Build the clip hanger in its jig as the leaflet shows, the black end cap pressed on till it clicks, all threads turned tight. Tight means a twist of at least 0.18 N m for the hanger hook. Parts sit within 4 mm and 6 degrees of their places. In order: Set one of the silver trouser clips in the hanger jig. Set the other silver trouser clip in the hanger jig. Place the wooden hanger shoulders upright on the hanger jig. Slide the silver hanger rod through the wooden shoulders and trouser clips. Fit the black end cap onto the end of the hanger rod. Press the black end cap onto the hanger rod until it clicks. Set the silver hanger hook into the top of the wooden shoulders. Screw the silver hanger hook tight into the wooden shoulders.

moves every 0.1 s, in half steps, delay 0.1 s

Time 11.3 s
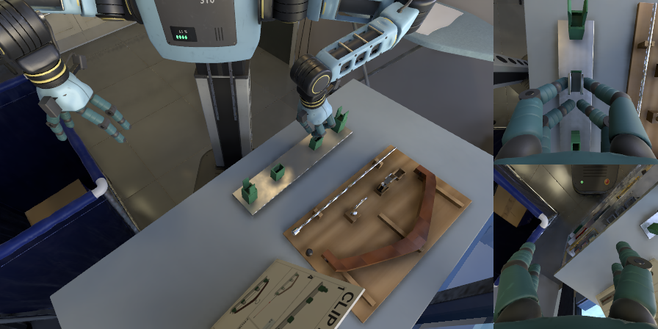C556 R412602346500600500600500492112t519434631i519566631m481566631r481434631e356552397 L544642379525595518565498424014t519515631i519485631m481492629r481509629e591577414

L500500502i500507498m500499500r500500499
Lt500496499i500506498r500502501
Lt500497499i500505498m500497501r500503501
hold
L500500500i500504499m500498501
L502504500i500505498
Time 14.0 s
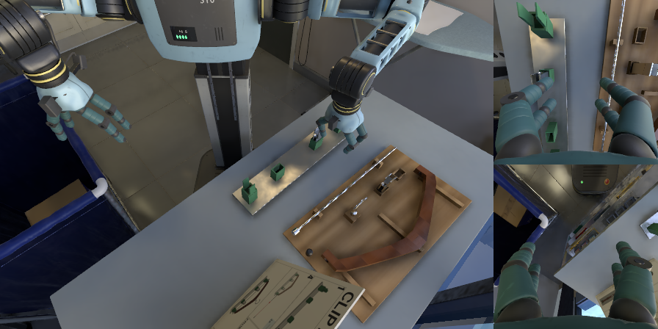C556 R412602346500600500600500492112t519434631i519566631m481566631r481434631e356552397 L561637362513598512564500423068t519543631i519459631m481459631r481541631e592577421

L601490408486504514500
L597500409486504514500m500499500
L590518414486502512500
L569540434488502510500
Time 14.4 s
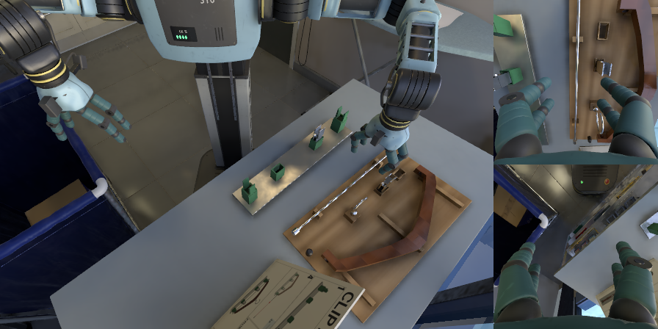C556 R412602346500600500600500492112t519434631i519566631m481566631r481434631e356552397 L576636347504600505562501422069t519543631i519458631m481458631r481542631e592576419

L540556464
L516552486
L502532500
hold
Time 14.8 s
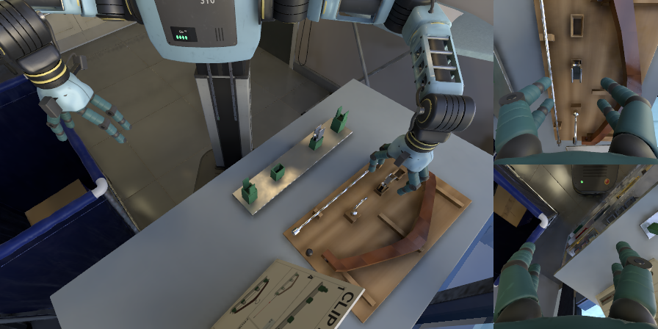C556 R413602345500600500600500492112t519434631i519566631m481566631r481434631e356552397 L585644338499600501562501421069t519543631i519457631m481458631r481542631e591577413

hold
L500500502
hold
hold
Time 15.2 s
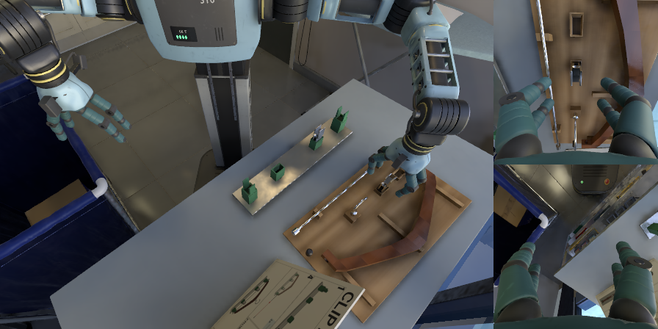C556 R412602346500600500600500492112t519434631i519566631m481566631r481434631e356552397 L585646338500600500562500421069t519543631i519457631m481458631r481542631e591577413

hold
L498512502t500488500i500512500m500512500r500488500
L498526502498498500500
L498536502t500488500i500512500m500512500r500488500
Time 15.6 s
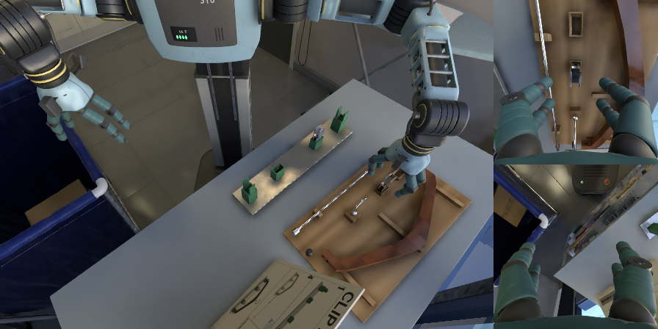C556 R412602346500600500600500492112t519434631i519566631m481566631r481434631e356552397 L586648338500600500562500421054t519535631i519465631m481465631r481535631e591577413

L498538502t500488500i500512500m500512500r500488500
L498530502t500488500i500512500m500512500r500488500
L498518502t500487500i500513500m500512500r500488500
L498508502t500497500i500506500m500506500r500494500
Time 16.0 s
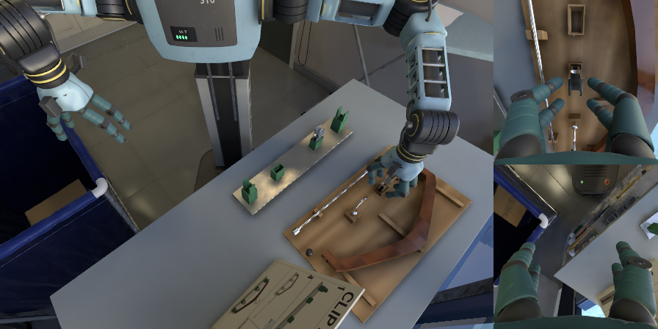C556 R412602346500600500600500492112t519434631i519566631m481566631r481434631e356552397 L585654338500600500562500422030t519522631i519476631m481476631r481524631e591578412

Lt500491497i500513496m500513496r500487496
L500500502t500496500i500505500m500505500r500495500
Lt500491497i500512496m500511496r500489496
Lt500485493i500523489m500520490r500480490
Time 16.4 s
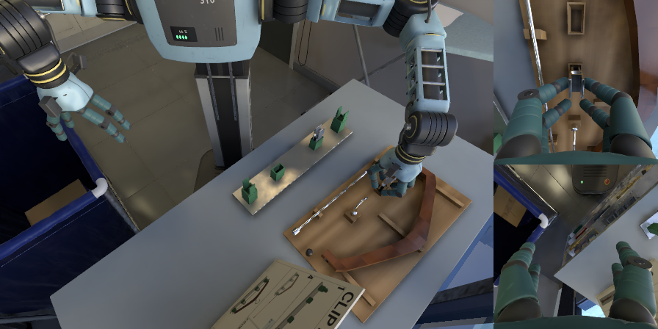C556 R412602346500600500600500492112t519434631i519566631m481566631r481434631e356552397 L585655338500600500562500422015t519516631i519484631m481486630r481514630e590578412

Lt500482491i500528485m500524487r500476487
Lt500486493i500524487m500514492r500486492
Lt500486495i500523489m500512495r500488495
Lt500487495i500522490m500510495r500490495
Li500521491m500510496r500490496
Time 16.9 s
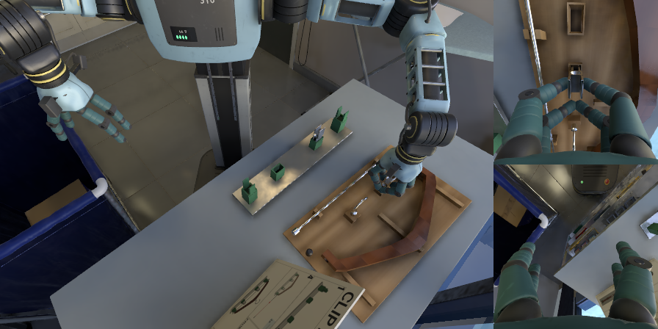C556 R412602346500600500600500492112t519434631i519566631m481566631r481434631e356552397 L586655338500600500562500422012t519514630i519486630m481494626r481505626e590578412

Lt500488495i500519491m500509496r500491496
L498480502t500490497i500517493m500506498r500494498
L498450502t500491497i500516494m500505498r500495498
L483424506i500515494m500504498r500496498
L458416510t500492498i500513495m500503499r500497499
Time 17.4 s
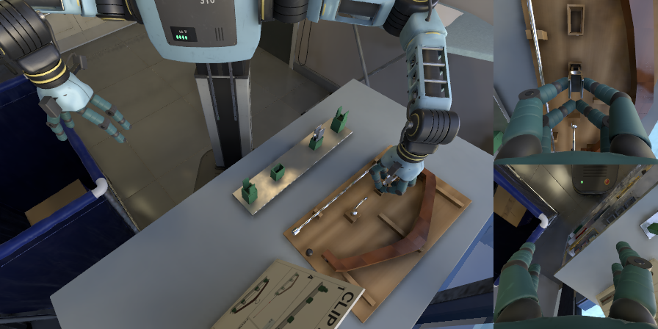C556 R412602346500600500600500492112t519434631i519566631m481566631r481434631e356552397 L585650338500600499562500422013t519514630i519485631m481494627r481506628e591577413

L429428516t500493498i500512495m500502499r500499499
L402454520502498500500t500494498i500511496m500501500r500499500
L385476523t500495498i500509497m500499500r500501500
L377490524i500508497m500498500r500502500
